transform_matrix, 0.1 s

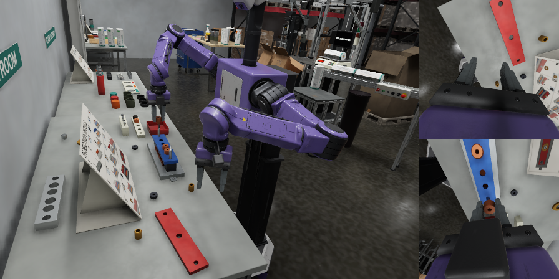R 436 -65 174, 0 -1 -100, 100 0 0, 27. L 401 470 179, 0 0 -100, 88 -48 0, 54. Base. Camera 677 1049 635, -37 -82 -44, -93 37 8
right matrix: -0.004 1.000 0.000 0.436 1.000 0.004 -0.006 -0.065 -0.006 0.000 -1.000 0.174; gripper: 0.027
left matrix: 0.480 0.877 0.005 0.401 0.877 -0.480 0.002 0.470 0.004 0.003 -1.000 0.179; gripper: 0.054
base: 0.000 0.000 0.000

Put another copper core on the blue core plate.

right matrix: -0.005 1.000 0.001 0.427 1.000 0.005 0.002 -0.017 0.002 0.001 -1.000 0.161; gripper: 0.000
left matrix: 0.481 0.877 0.005 0.401 0.877 -0.481 0.001 0.470 0.003 0.004 -1.000 0.179
base: 0.000 0.000 -0.001
